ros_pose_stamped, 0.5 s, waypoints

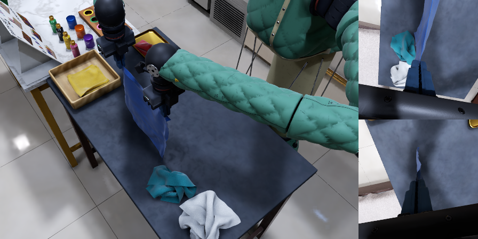R 749 -71 317, -1 0 -100, -99 -12 1, 2. L 720 181 317, 0 0 -100, -99 -11 0, 2. Base. Camera 992 712 1104, -30 -50 -81, -86 51 0
right_pose: {position: {x: 0.7493, y: -0.0708, z: 0.3169}, orientation: {x: 0.748, y: -0.664, z: -0.002, w: 0.002}}
right_gripper: {position: 0.0021}
left_pose: {position: {x: 0.7202, y: 0.1808, z: 0.3171}, orientation: {x: -0.747, y: 0.665, z: 0.000, w: 0.000}}
left_gripper: {position: 0.0017}
base: {forward: 0.0000, left: 0.0000, turn_left: 0.000}

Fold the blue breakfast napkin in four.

right_pose: {position: {x: 0.7189, y: -0.0747, z: 0.2934}, orientation: {x: 0.747, y: -0.664, z: -0.006, w: 0.003}}
right_gripper: {position: 0.0027}
left_pose: {position: {x: 0.6898, y: 0.1761, z: 0.3092}, orientation: {x: -0.746, y: 0.666, z: 0.003, w: -0.005}}
left_gripper: {position: 0.0036}
